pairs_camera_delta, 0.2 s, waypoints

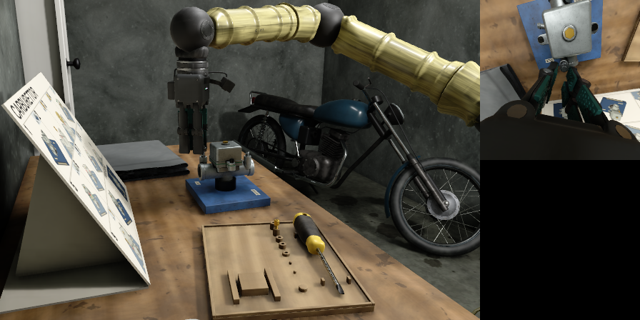R -99 -34 905, -2 96 28, -14 27 -95, 18. Camera 1164, 1 -96 -28

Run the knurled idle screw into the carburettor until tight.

position x=+1 y=+2 z=-10 rotation rx=+0.8 ry=-23.6 rz=-7.1 grip=+2
